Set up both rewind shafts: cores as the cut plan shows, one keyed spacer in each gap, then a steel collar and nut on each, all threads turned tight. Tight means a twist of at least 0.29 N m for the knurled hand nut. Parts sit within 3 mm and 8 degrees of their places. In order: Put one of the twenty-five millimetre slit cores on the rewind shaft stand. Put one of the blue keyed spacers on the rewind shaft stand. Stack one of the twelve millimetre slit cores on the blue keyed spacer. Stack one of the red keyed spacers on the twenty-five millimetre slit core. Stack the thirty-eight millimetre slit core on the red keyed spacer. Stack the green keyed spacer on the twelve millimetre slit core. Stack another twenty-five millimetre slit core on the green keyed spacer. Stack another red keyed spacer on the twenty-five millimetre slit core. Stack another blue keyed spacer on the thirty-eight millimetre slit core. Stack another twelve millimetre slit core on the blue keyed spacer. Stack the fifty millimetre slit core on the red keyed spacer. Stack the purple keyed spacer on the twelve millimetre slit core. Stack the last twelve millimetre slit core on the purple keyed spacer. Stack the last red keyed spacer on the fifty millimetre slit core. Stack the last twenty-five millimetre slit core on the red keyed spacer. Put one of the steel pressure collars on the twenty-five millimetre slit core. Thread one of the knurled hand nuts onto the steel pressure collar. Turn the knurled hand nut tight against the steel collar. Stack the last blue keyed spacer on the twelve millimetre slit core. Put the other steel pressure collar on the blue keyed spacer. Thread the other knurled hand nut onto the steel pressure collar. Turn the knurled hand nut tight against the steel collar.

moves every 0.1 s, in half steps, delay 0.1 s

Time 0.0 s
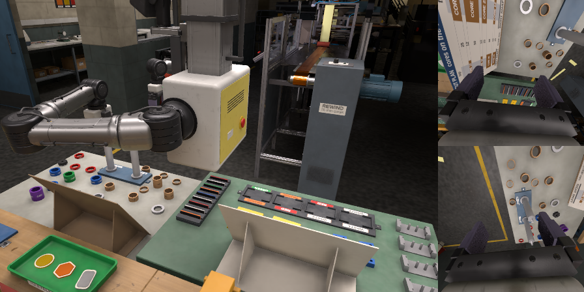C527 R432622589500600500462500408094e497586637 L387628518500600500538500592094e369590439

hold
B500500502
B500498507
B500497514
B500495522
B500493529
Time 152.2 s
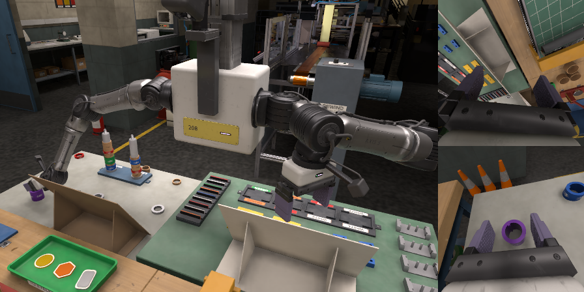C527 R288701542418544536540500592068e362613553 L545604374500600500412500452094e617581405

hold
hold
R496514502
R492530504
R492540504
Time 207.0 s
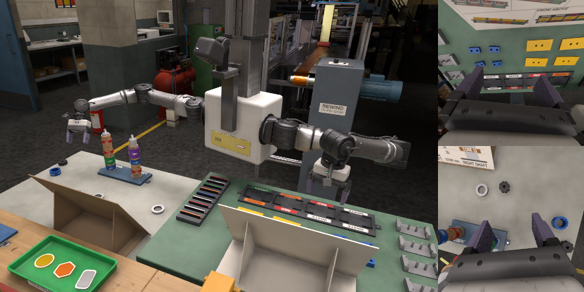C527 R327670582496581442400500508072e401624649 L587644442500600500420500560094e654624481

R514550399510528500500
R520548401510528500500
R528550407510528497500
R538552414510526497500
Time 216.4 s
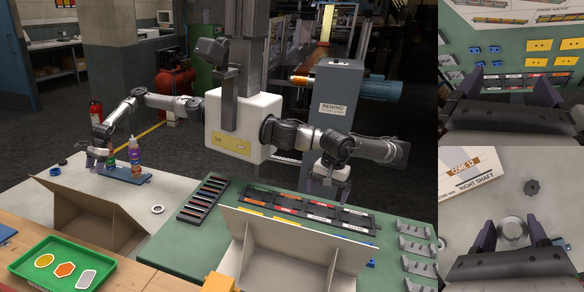C527 R356686553476591465417500556057e397627643 L587644442500600500420500560094e654625481

R497414565500494500500e542482555
R497416569500494500500
R499420573500494500500
R499426579
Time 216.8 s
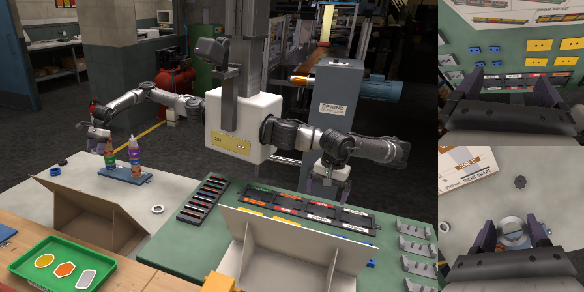C527 R356668566477591464415500553057e406622654 L587644442500600500420500560094e654625481

R498432585500496500500
R497440589500494500500
R496454594500494500500e551496539
R497470592500496500500e548500535
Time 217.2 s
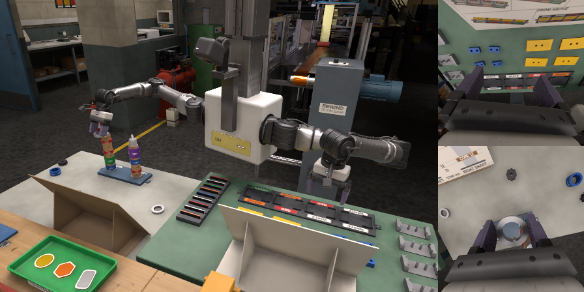C527 R356654583479591463413500550057e416619664 L587644442500600500420500560094e654625481

R499496573e542500528
R499514549501498498500e527498517 Le501498498
R500516524e515504511
R500504507500500500500e505500504
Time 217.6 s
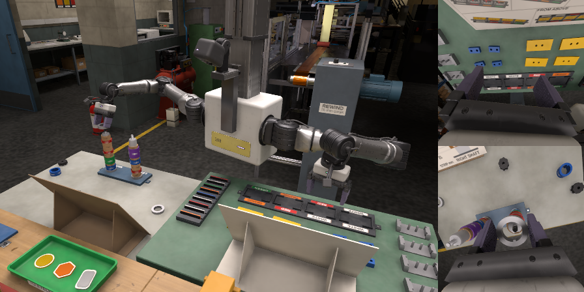C527 R355652599480591463412500548057e425619670 L587644443500600500420500560094e654625480

hold
hold
R499512502
R500526500500502500500
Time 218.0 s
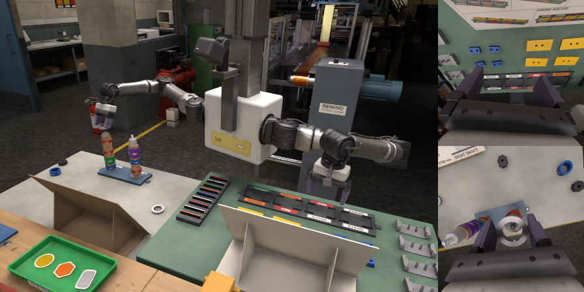C527 R355653599480591463412500548057e425619671 L587644442500600500420500560094e654624481

R500534500
R500530500
R500524500
R500518500
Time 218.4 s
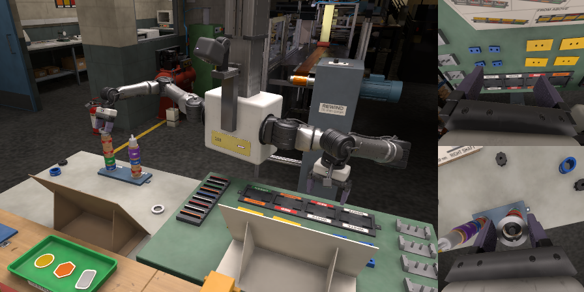C527 R355659599480591463413500549057e426619671 L587644442500600500420500560094e654624481

R500516500
R500514500500500500519
R500508500
hold
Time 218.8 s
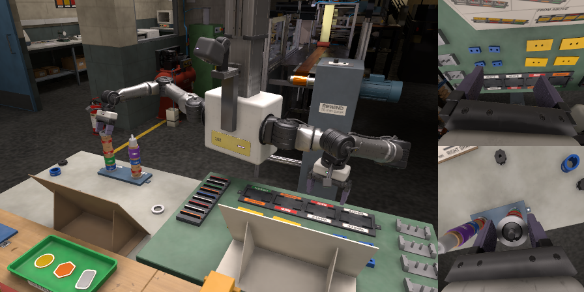C527 R355662599480591463413500549057e426619671 L587644442500600500420500560094e654624481

hold
hold
hold
hold
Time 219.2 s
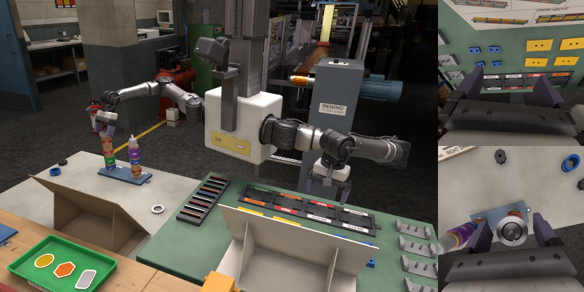C527 R355663599480591463413500549076e426619671 L587644442500600500420500560094e654624481

hold
R500468500
R498438503501502498500
R482428511513510492500e476498485
R462442522526518484500
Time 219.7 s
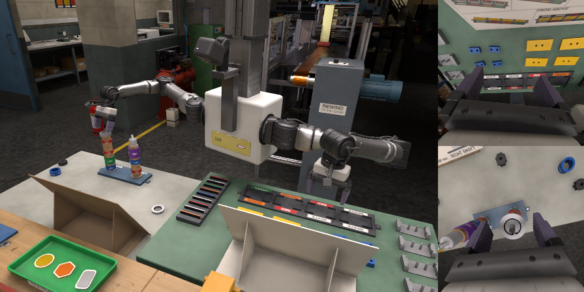C527 R355655600480591464413500550076e426619671 L587644442500600500420500560094e654624481

R442478529536526474500
R429520537540534469488
R419550540533536472500
R416564540523536479500
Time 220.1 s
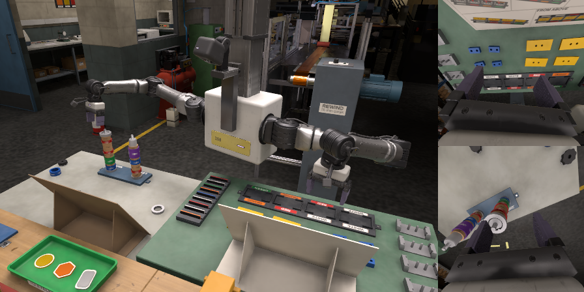C527 R343652607492599490425501566076e413618661 L587644442500600500420500560094e654624481

R416574540514536488500
R419578537508534496500
R418580534500532503500
R416580533495530511500
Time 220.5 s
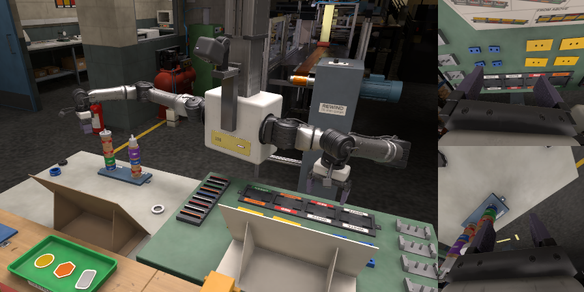C527 R326667614500600499443501582064e401622649 L587644442500600500420500560094e654624481

R415582532488530526500
R414580529482528541500
R422570525478524554500
R432556522478520561500
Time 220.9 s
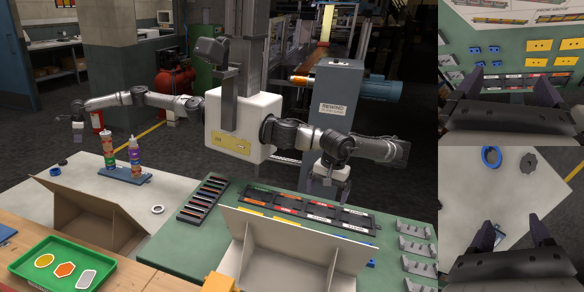C527 R309683620480597491460501592064e397626643 L587644442500600500420500560094e654624481

R444544519477516565500
R453538513479512566500
R458534514481510567500
R457536511482508566500
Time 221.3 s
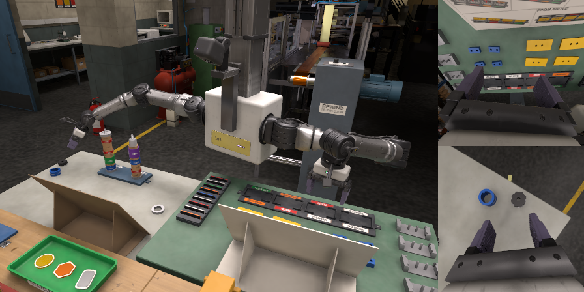C527 R297692623439577481470500596064e400625647 L587644443500600500420500560094e654624481

R456544510483508564500
R452552507485508561500
R459554505489506546500
R469550502493502527500
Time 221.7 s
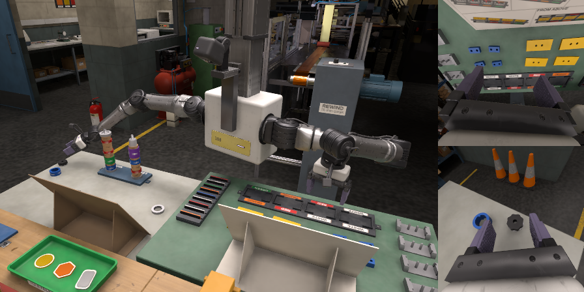C527 R288701624412542478476500597064e396632642 L587644443500600500420500560094e654624481

R483532500498502513500
hold
hold
R499500502
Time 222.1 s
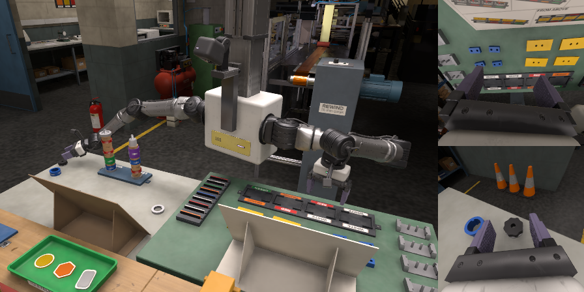C527 R285706624409534479477500597064e393642634 L587644442500600500420500560094e654624481

hold
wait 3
R500500500500500500530
hold
hold
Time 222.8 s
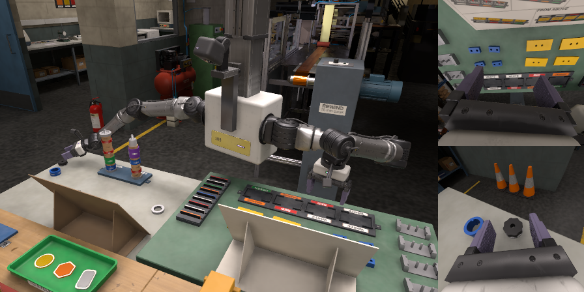C527 R285706625409534479477500597064e393642634 L587644442500600500420500560094e654624481

hold
hold
hold
hold
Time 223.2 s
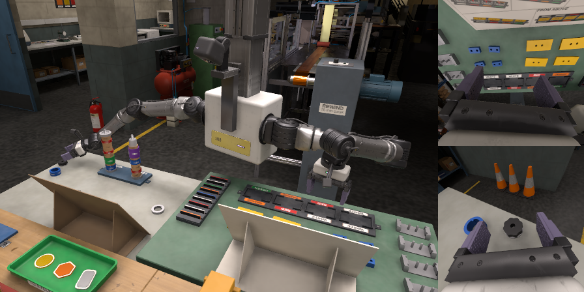C527 R285706625409534479477500597092e393642634 L587644442500600500420500560094e654624481

hold
R500502493500496500500
R503506480501490496500
R504508468500486493500
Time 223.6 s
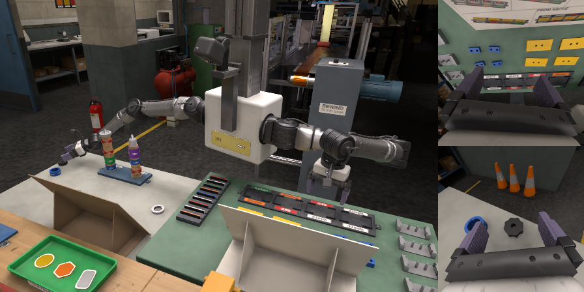C527 R285707624409535477475500597094e393642634 L587644442500600500420500560094e654624481

R504508464502486494500
R504510464503486492500
R504510464503486492500
R503508465503486492500
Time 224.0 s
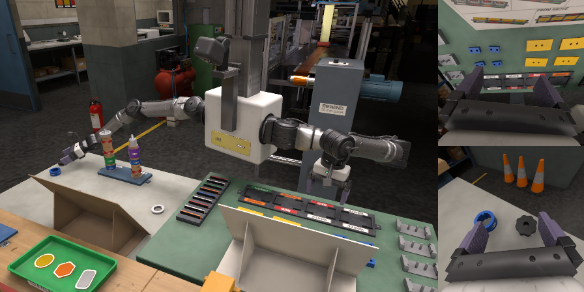C527 R286708616414540469466500594094e393642633 L587644442500600500420500560094e654624481

R503508465502484494500
R504506474502488494500
R503504485
R497502498
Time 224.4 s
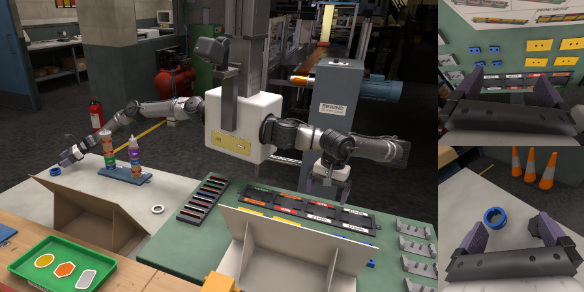C527 R287710610419544462457500590094e392643630 L587644442500600500420500560094e654624481

R492506501
R487508501
R486510502
R489512502
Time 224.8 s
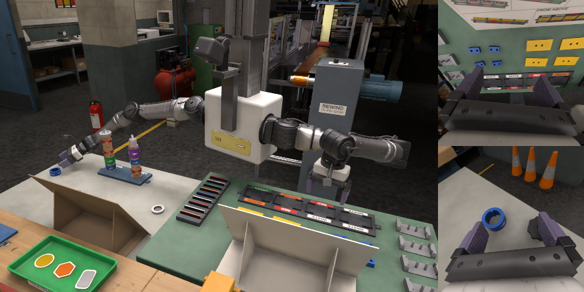C527 R285711610419544462457500590094e391645628 L587644442500600500420500560094e654624481

R494514501
R499512502
R500506500
R504502501
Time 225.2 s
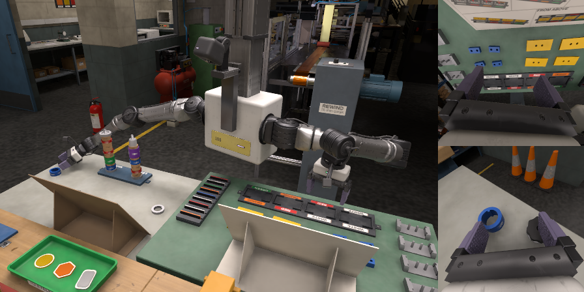C527 R284713610419544462457500590094e390649624 L587644442500600500420500560094e654624481

R514502498
R522502496
R528502496
R526502494
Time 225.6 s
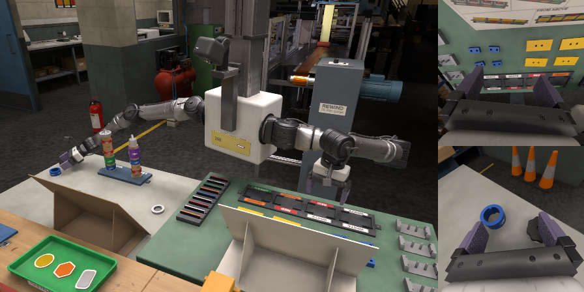C527 R287713610419544462458500591094e391646627 L587644442500600500420500560094e654624481

R526502494
R526502494
R526502494
R526502494
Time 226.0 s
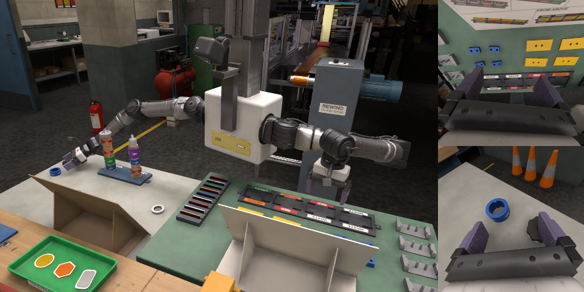C527 R292713609419544462457499591094e393642633 L587644442500600500420500560094e654624481

R526502494
R522502496
hold
R504494498
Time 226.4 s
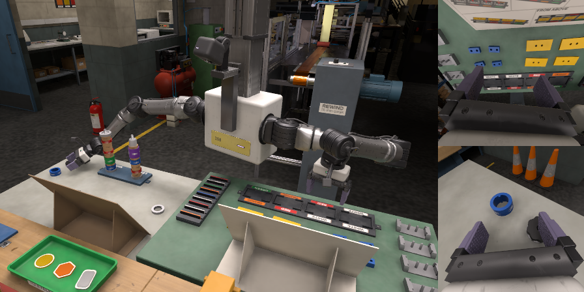C527 R296713609419544462457499591094e394639637 L587644442500600500420500560094e654624481

R501482498
R499476509500504500500
R496482526500510500500
R493490537500516500500
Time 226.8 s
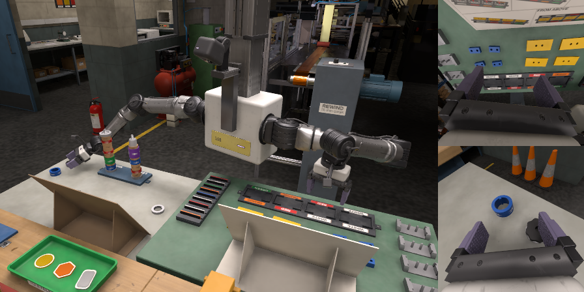C527 R296710610418544463459500591094e395637639 L587644442500600500420500560094e654624481

R494494542499520502500
R492496541500520500470
R491496543500520500500
R492496534500516500500
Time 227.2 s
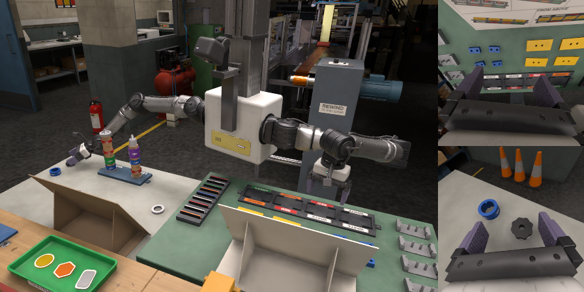C527 R295709618414544474471500596094e396636640 L587644442500600500420500560094e654624481

R499498519
hold
R500500500
hold
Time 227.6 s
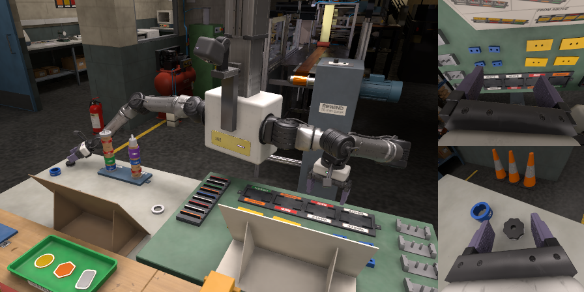C527 R294709621413544479477500597065e396635641 L587644442500600500420500560094e654624481

hold
hold
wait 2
R491514499500500500497
R481526496500500500497
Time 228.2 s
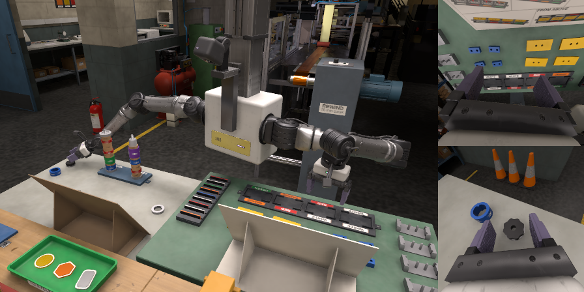C527 R294709621413544479477500597064e396635641 L587644442500600500420500560094e654624481

R476536492
R476532495
R481526499
R487518501
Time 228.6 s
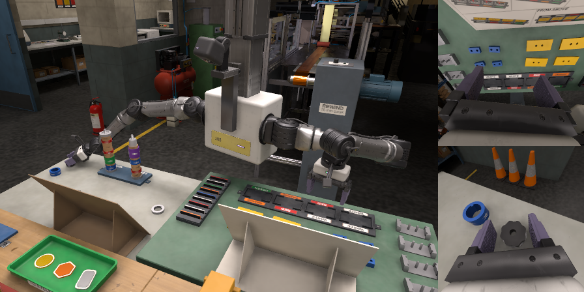C527 R289715620413544479476500597061e394643634 L587644442500600500420500560094e654624481

R493510500
hold
hold
R499500502500500500471
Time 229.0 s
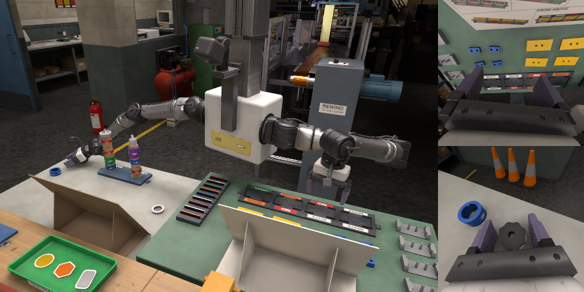C527 R288717620413544479477500597061e393646631 L587644442500600500420500560094e654624481

hold
hold
hold
hold
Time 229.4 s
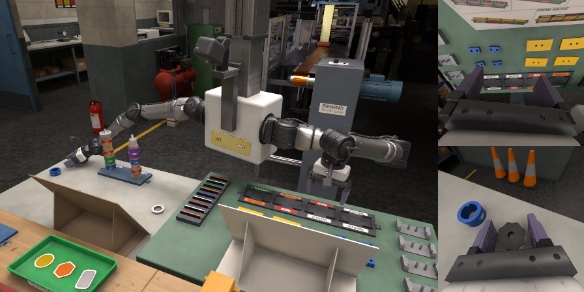C527 R288717620413544479477500597054e393647631 L587644442500600500420500560094e654624481

hold
R500494500
R500470500
R504444501
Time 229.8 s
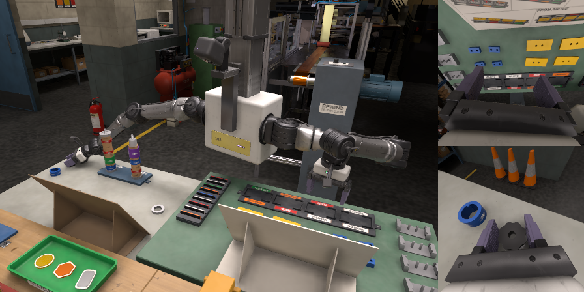C527 R288716620413544479477500597048e393646631 L587644442500600500420500560094e654624481

R526440504500498500500
R560456506500494500500
R590478509500494500500
R609494510500494500500
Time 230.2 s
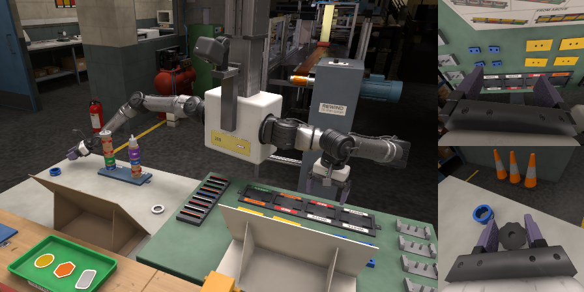C527 R296706621413544477475500597048e396634641 L587644442500600500420500560094e654624481

R613502511498494499500
R611506511498494499500e534452542
R602524510e528470530
R589542508500496500500
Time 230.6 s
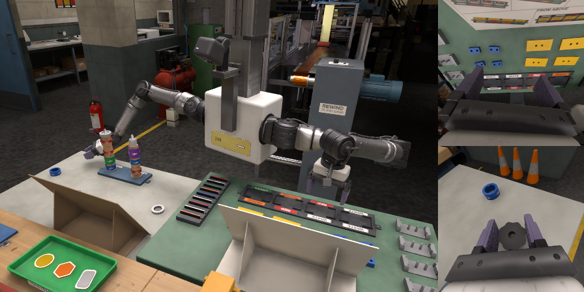C527 R318706624414544475472500596048e403622652 L587644442500600500420500560094e654624481

R559550504
R529546501
R507532500
R502518501500500500520
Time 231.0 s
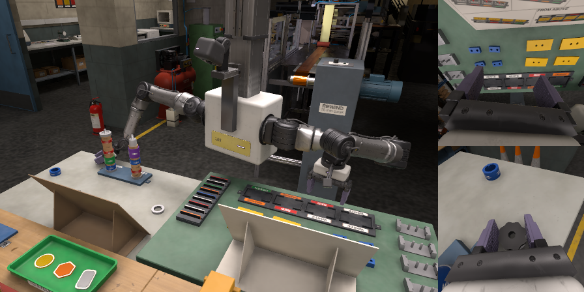C527 R329716625414544473470500595048e404622652 L587644442500600500420500560094e654625481

hold
hold
hold
hold
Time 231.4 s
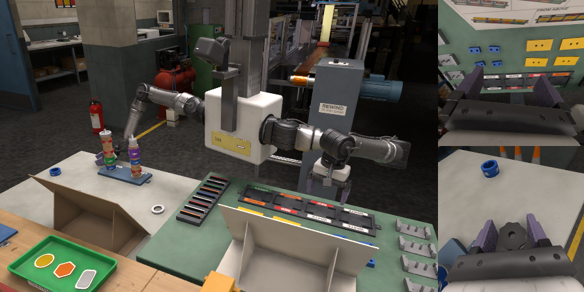C527 R329717625414544473470500595060e403624651 L587644442500600500420500560094e654625481

hold
hold
hold
R527486507
R551466515
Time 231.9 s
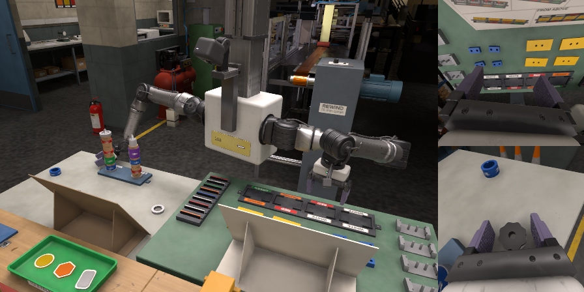C527 R329717625414544473470500595068e403624651 L587644442500600500420500560094e654625481

R553432516
R534404508
R516384499
R508380493
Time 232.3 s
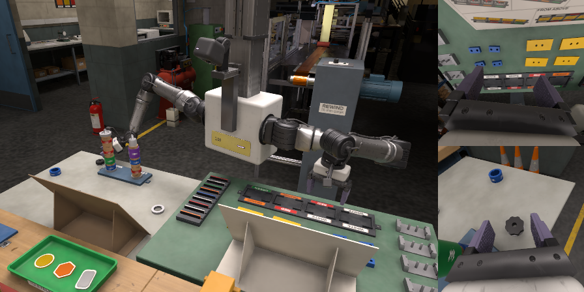C527 R338702627414544474471500596068e410612658 L587644443500600500420500560094e654625481

R501380491
R500380490
R497380490
R497382488
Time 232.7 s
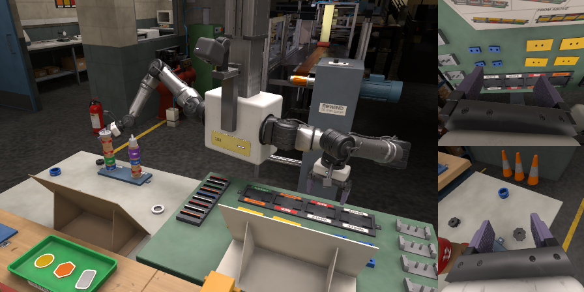C527 R339677625414544474471500596068e421595662 L587644442500600500420500560094e654625481

R495382486
R495384484
R494384478
R491390469
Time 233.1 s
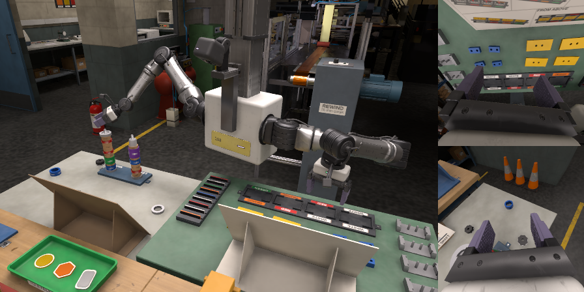C527 R338653623414544474470500596068e431578659 L587644442500600500420500560094e654625481

R483418445
R477450424
R478478422
R482492437
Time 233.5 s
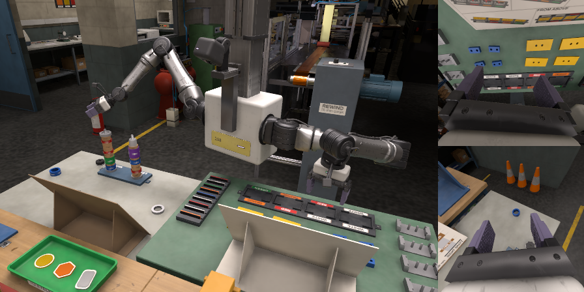C527 R334638610414544473470500596068e432565649 L587644442500600500420500560094e654625481

R490500466
hold
hold
hold
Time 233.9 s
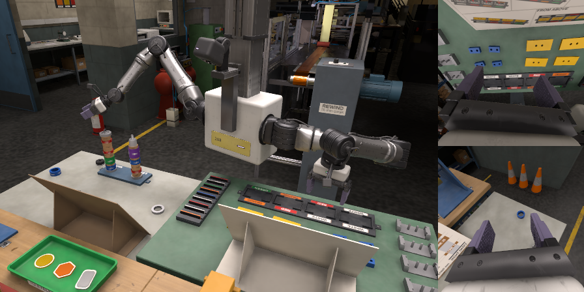C527 R332638604414544473470500596068e427563641 L587644442500600500420500560094e654625481

hold
R498492499e499492502 L500490500e500492500
R500476500e499476502 L500474500e500476500
R500458500e500458500 L500458500e500460500
R500446500e504450498 L500448500e500452497
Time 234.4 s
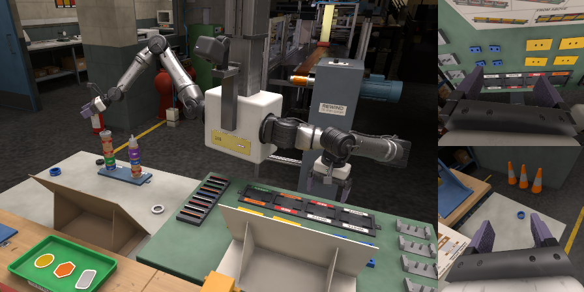C527 R332636604414544473470500595068e427561642 L587641443500600500420500560094e654623480

R500446500e504450498 L500446500e498454496
R500448500e503452500 L500450500e500454497
R500452500e500454500 L500452500e500454500
R500454500e500454500 L500454500e500454500
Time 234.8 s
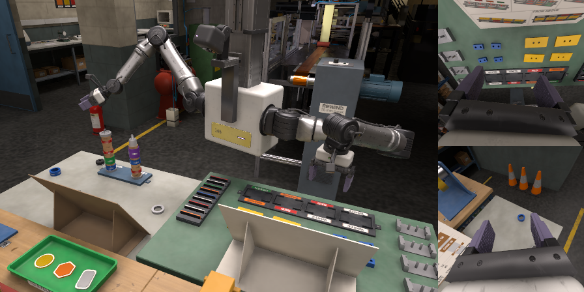C527 R332625604414544473470500595068e428550641 L587631442500600500420500560094e654613480

R500466500e494460501 L500464500e502456504
R500482500e493476502 L500482500e504468505
Re496492502
hold
